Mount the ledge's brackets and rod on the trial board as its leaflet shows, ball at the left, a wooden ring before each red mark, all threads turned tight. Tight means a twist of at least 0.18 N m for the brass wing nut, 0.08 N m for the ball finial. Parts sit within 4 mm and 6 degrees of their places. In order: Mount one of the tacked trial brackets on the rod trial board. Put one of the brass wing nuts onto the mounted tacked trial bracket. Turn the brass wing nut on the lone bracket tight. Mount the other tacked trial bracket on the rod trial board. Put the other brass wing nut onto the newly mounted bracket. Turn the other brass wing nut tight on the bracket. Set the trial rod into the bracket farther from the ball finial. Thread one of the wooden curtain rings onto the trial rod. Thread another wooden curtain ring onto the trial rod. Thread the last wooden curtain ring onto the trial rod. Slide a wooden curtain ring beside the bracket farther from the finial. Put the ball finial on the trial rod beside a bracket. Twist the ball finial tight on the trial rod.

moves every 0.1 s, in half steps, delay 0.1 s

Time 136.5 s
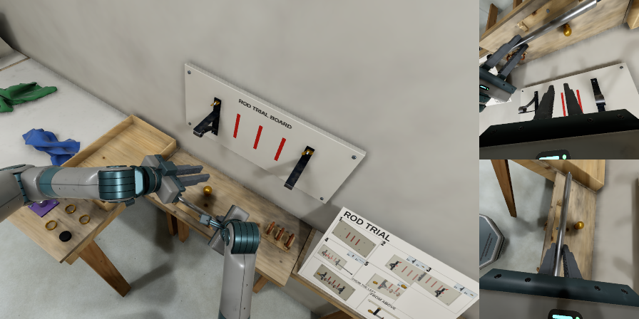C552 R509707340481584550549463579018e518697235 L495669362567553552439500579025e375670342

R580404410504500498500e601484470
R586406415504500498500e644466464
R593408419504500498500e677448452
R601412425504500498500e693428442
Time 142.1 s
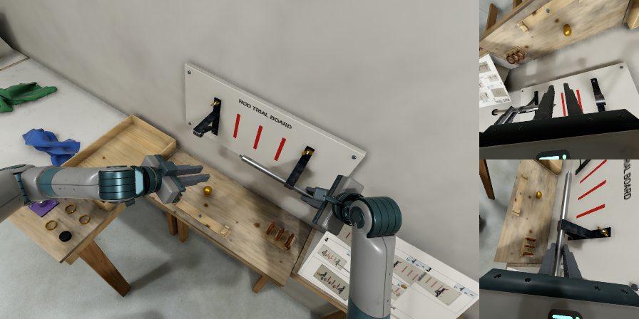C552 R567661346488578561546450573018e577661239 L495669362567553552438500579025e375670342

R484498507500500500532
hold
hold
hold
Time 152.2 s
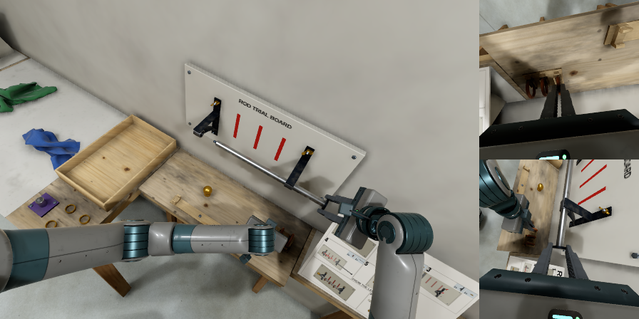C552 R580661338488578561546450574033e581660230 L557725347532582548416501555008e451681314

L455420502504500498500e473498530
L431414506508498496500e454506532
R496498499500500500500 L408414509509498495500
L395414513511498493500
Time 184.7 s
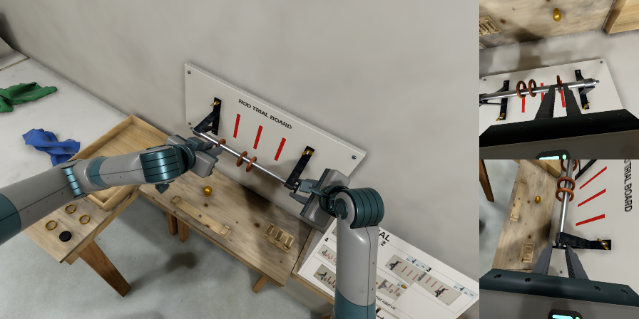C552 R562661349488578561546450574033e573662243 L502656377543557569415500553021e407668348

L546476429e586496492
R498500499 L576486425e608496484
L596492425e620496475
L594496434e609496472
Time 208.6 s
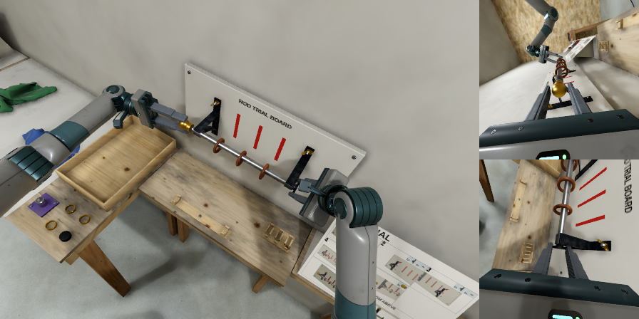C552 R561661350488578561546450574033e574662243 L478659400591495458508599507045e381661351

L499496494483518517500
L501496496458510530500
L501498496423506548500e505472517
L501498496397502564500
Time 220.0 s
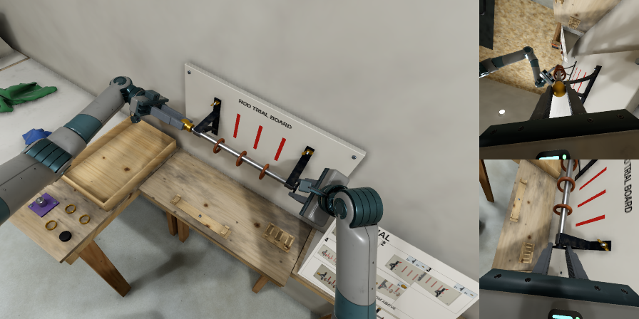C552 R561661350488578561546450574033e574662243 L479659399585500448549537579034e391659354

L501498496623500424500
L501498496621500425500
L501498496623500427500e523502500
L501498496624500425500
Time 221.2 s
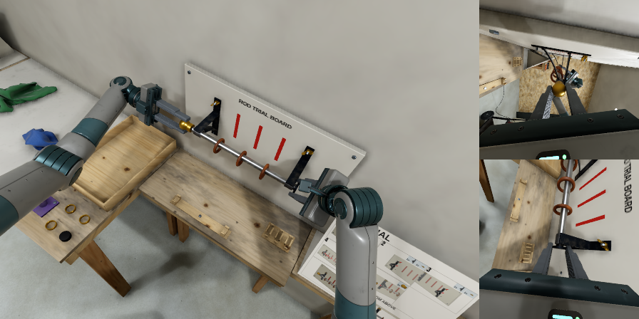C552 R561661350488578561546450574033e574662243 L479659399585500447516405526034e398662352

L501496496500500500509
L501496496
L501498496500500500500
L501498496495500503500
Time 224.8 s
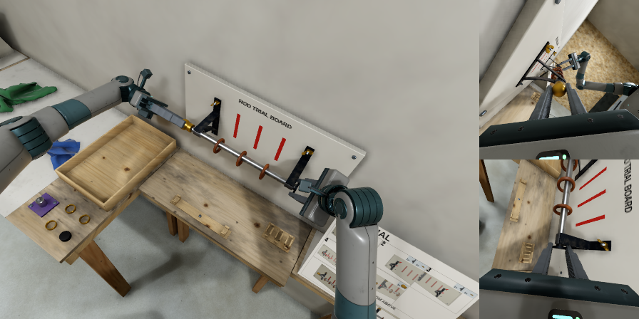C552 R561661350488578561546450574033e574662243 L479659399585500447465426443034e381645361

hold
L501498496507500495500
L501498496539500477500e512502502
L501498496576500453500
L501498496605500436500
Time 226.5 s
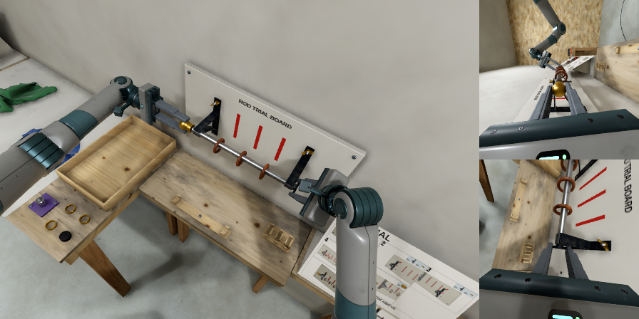C552 R561661350488578561546450574033e574662243 L479659399585500448499600499034e387655356

L501496496623500424500
L501496496623500424500
L501498496623500424500
L501498496623500424500e527506498
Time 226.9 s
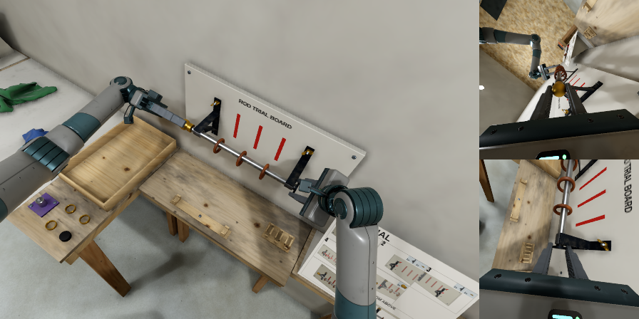C552 R561661350488578561546450574033e574662243 L479659399585500448537570560034e390658355

L501498496621500425500
L501496496621500425500
L501496496623500424500
L501498496623500424500
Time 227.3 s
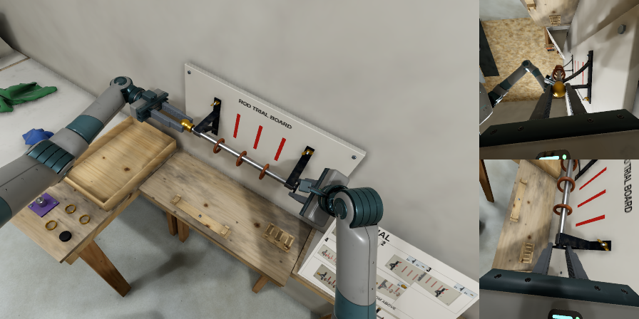C552 R561661350488578561546450574033e574662243 L479659399585500447553498585034e393660354

L501498496623500424500
L501496496623500424500e520502501
L501496496616500429500
L501496496585500448500
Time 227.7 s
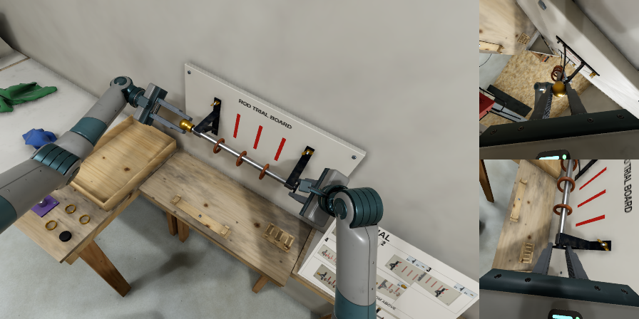C552 R561661350488578561546450573033e574662243 L479659399585500447536426558034e397661353

hold
L501496496520500488500
hold
hold
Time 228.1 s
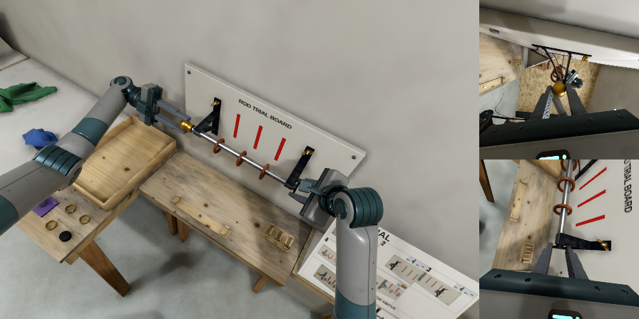C552 R561661350488578561546450573033e574662243 L479659399585500447516405526034e397662353

hold
L501498496
L501498496500500500510
L501498496500500500509
hold
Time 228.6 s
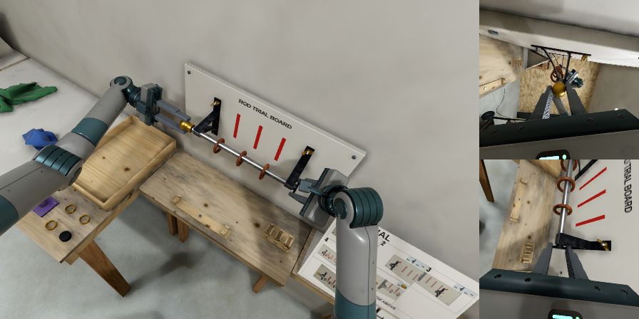C552 R561661350488578561546450574033e574662243 L479659399585500447516404525044e397662353

hold
L501498496479500514500
L501496496443500536500
L501496496409500556500
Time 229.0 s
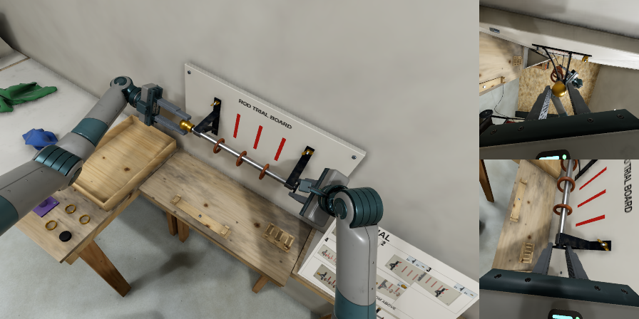C552 R561661350488578561546450574033e574662243 L479659399585500447519407530043e397662353

L500496497389500568500
L500498497382500574500e487484510
L500498497379500575500
L501498496377500576500
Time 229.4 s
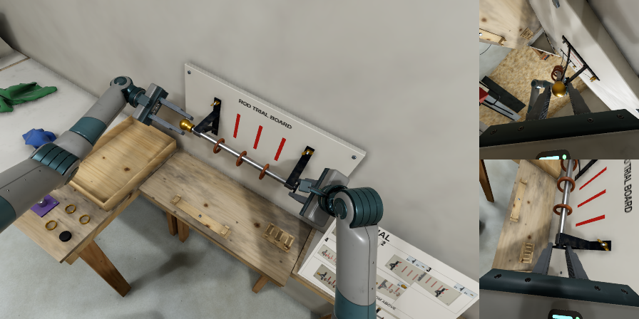C552 R561661350488578561546450574033e574662243 L479659399585500447546452575043e396661353

L501498496377500576500
L501498496377500576500
L500498497377500576500e486482512
L500496497379500575500
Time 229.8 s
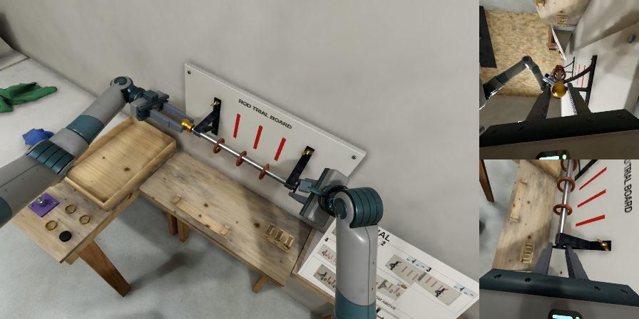C552 R561661350488578561546450574033e574662243 L479659399585500447550530581043e393660354

L500498497379500575500
L501498496377500576500
L501498496377500576500e487478510
L501496496377500576500
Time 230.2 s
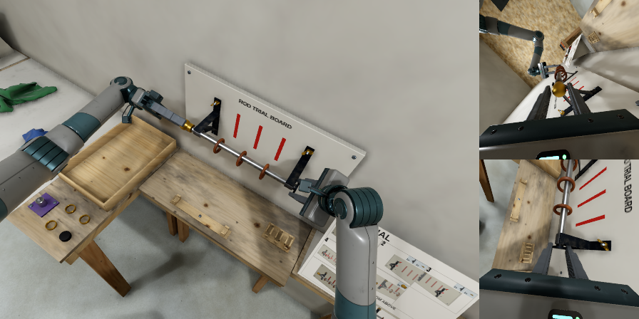C552 R561661350488578561546450574033e574662243 L479659399585500447523590537043e389657355

L500496497377500576500
L500498497377500576500
L501498496377500576500
L501498496379498575500e487478513
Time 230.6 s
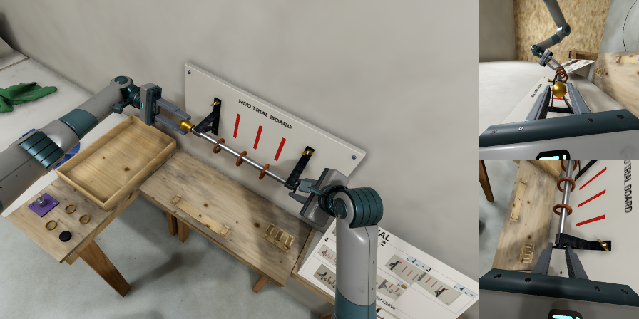C552 R561661350488578561546450574033e574662243 L479659399585500447482594471043e386654356

L500498497379498575500
L500498497379500575500
L500498497377500576500
L501498496377500576500
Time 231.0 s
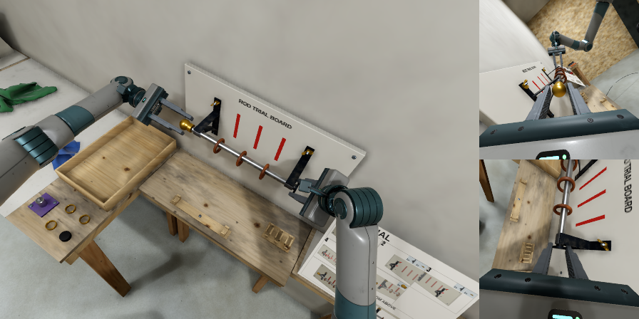C552 R561661350488578561546450574033e574662243 L479659399585500447452541422043e383651358

L501496496377500576500e497476513
L501496496379498575500
L500498497377498576500
L501498496399500562500
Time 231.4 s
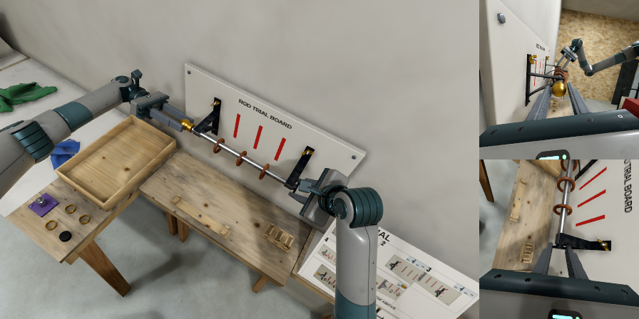C552 R561661350488578561546450574033e574662243 L479659399585500447451462421043e382647360

L500498497435500540500
L501498496
hold
L501496496497500503481
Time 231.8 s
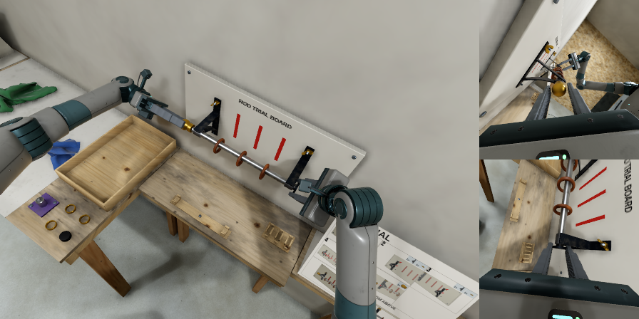C552 R561661350488578561546450574033e574662243 L479659399585500447464427442043e381645360

hold
L500498497500500500500
hold
L501496496521500486500e509498502
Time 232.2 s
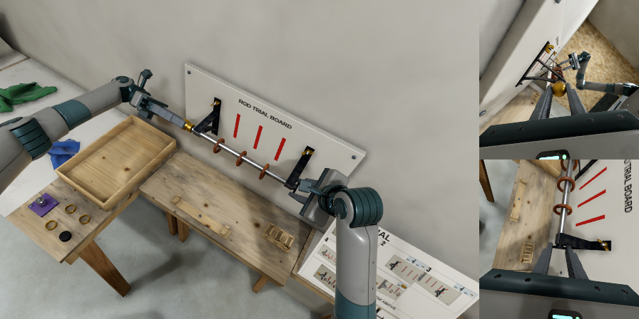C552 R561661350488578561546450574033e574662243 L479659399585500447465426443034e381645360

L501496496557500464500
L501496496592500443500
L501496496612500431500
L501496496618500426500
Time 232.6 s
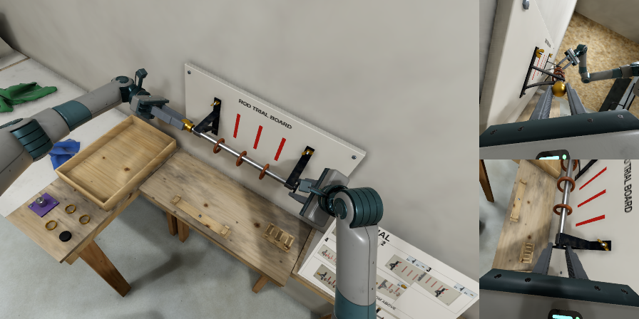C552 R561661350488578561546450574033e574662243 L479659399585501447453456424034e381646360

L501496496621500425500e521520493
L501498496623500424500
L501498496623500424500
L501496496623500424500
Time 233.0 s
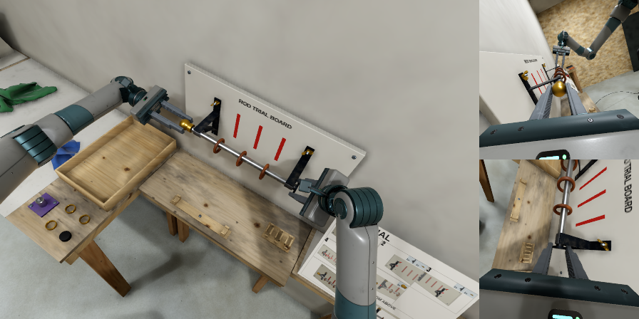C552 R561661350488578561546450574033e574662243 L479659399585500447450534420034e383650358

L501496496623500424500e522516498
L501496496623500424500
L501496496623500424500
L501496496623500424500
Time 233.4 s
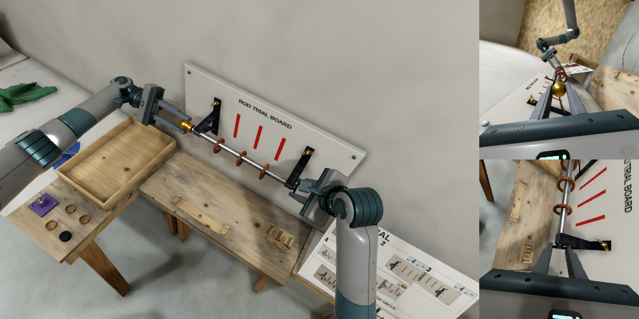C552 R561661350488578561546450574033e574662243 L479659399585500448478591465034e385653357

L501498496623500424500
L501498496623500424500
L501498496621500425500e527510498
L501498496621500425500
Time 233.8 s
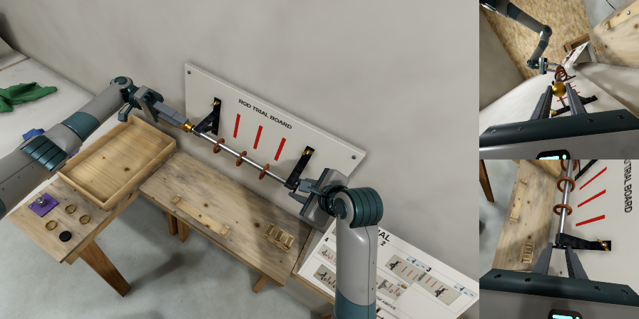C552 R561661350488578561546450574033e574662243 L479659399585500448520593532034e388657355

L501498496623500424500
L501498496623500424500
L501498496623500424500
L501498496623500424500e524506499
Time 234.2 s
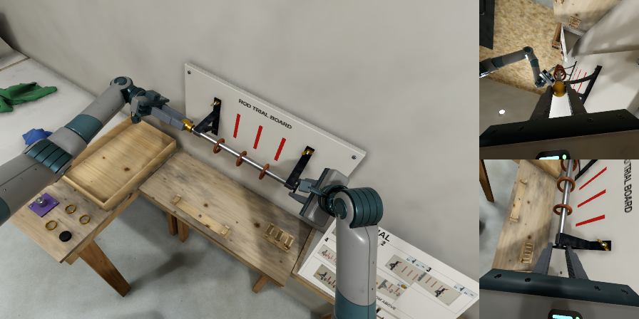C552 R561661350488578561546450573033e574662243 L479659399585500448549537579034e391659354

L501498496623500424500
L501498496624500425500
L501498496623500427500
L501498496623500427500
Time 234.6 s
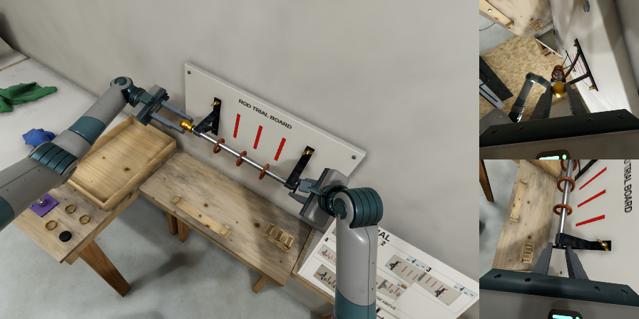C552 R561661350488578561546450573033e574662243 L479659399585500447548459577034e394661353

L501498496621500425500
L501498496603500436500
L501498496567500459500
hold
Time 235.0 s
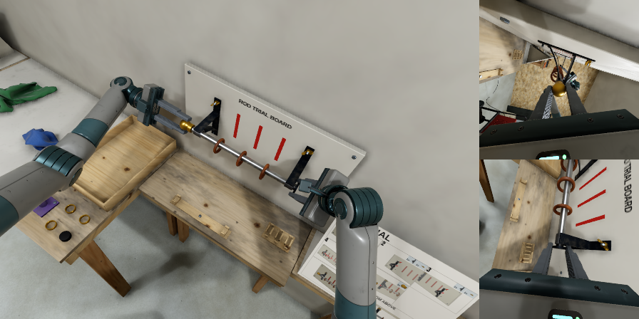C552 R561661350488578561546450573033e574662243 L479659399585500447520408533034e398662352

hold
hold
hold
L501496496500500500510
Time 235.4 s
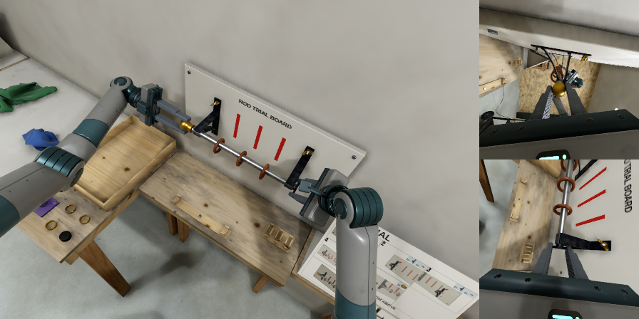C552 R561661350488578561546450573033e574662243 L479659399585500447516405526034e398663352

L501496496500500500509
hold
hold
L500498497495500503500
L500498497463500524500e495488509
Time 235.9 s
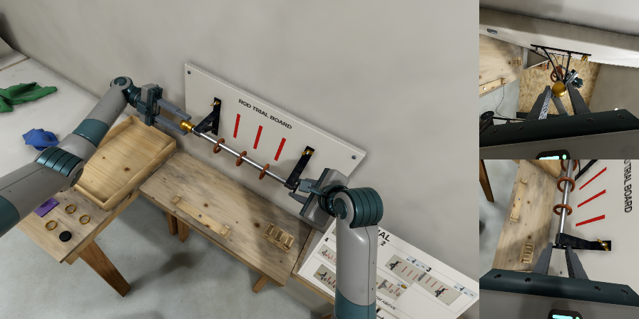C552 R561661350488578561546450573033e574662243 L479659399585500447516405526043e398663352

L500498497425500545500
L501498496397500564500
L500498497383500573500
L500496497379500575500e486486512
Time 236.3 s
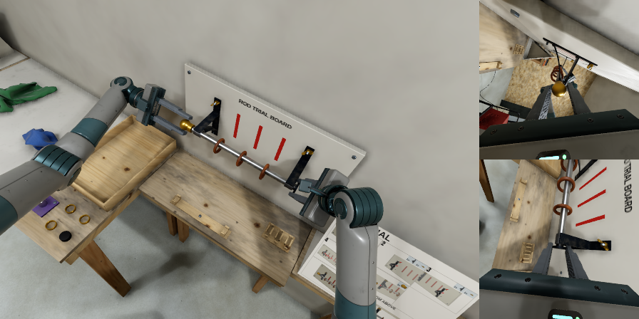C552 R561661350488578561546450574033e574662243 L479659399585499447533422553043e397662352

L500496497377500576500
L501498496377500576500
L500498497377500576500
L501498496379500575500
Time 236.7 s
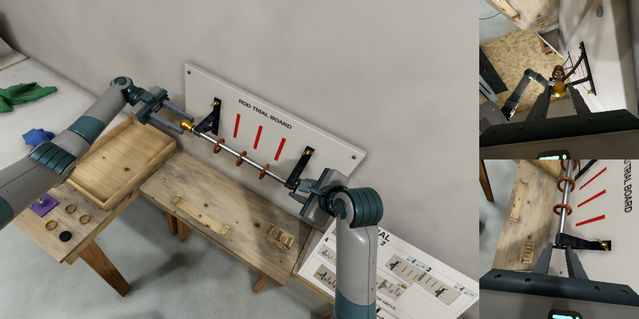C552 R561661350488578561546450573033e574662243 L479659399585500447552491585043e394660353

L501498496379500575500e486482512
L501496496379500575500
L500498497377500576500
L500498497377500576500
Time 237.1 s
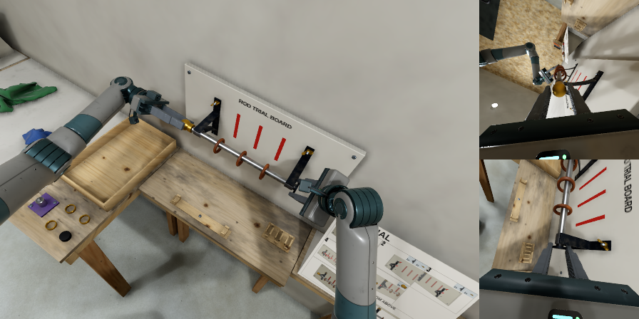C552 R561661350488578561546450573033e574662243 L479659399585500447540565564043e390658354

L500498497377500576500
L501496496377500576500e488478511
L501496496379500575500
L500498497379500575500
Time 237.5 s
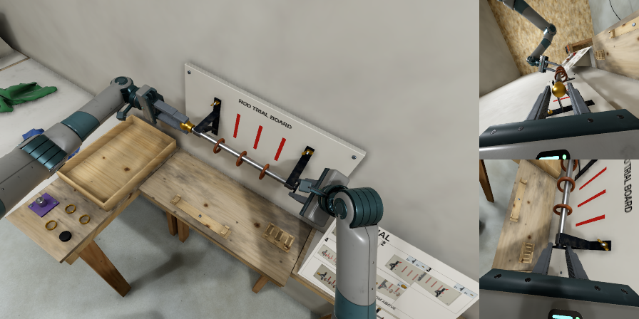C552 R561661350488578561546450573033e574662243 L479659399585500447503600504043e388656356

L501498496377498576500
L500498497377498576500e489476514
L501496496377500576500
L501498496377500573500
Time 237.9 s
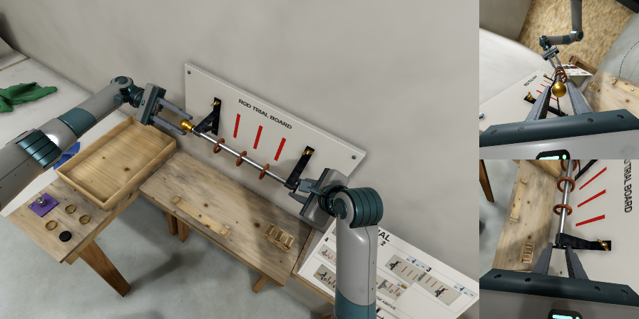C552 R561661350488578561546450574033e574662243 L479659399585501448464573442043e384653357

L500498497377500573500
L501498496377500576500
L500496497377500576500e494472513
L500496497377500576500
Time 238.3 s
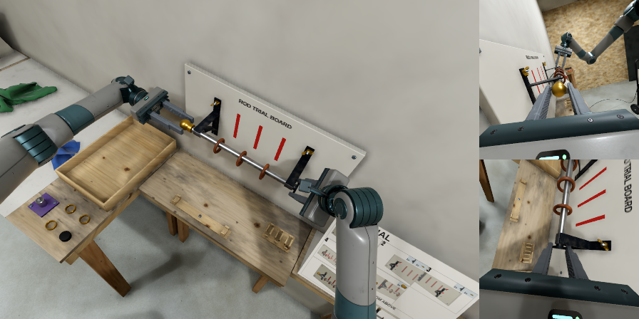C552 R561661350488578561546450574033e574662243 L479659399585500447447501415043e383649359

L500498497384498571500
L501498496417500552500
L501498496453500529500
hold
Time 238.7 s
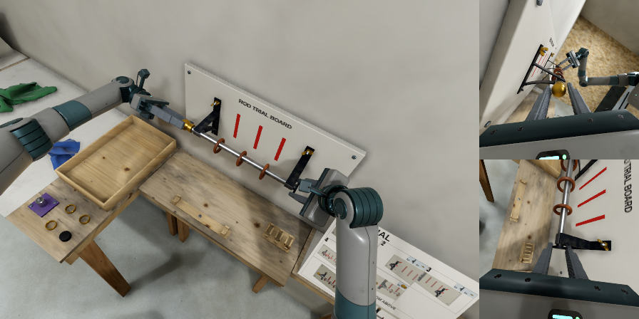C552 R561661350488578561546450573033e574662243 L479659399585500447461433437043e381646360

L501498496495500503481
hold
hold
hold
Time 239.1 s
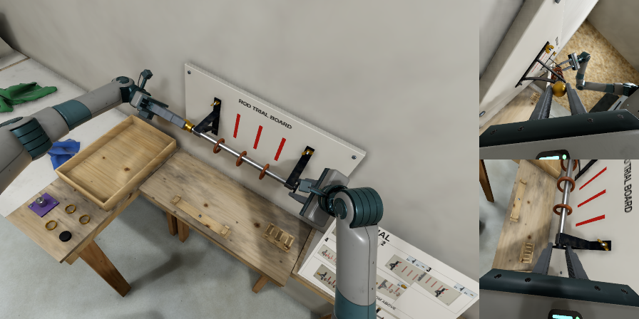C552 R561661350488578561546450574033e574662243 L479659399585500447464426443034e381645360

L501498496507500498500
L501498496539500477500
L501498496575500455500
L501498496604500437500e515516494
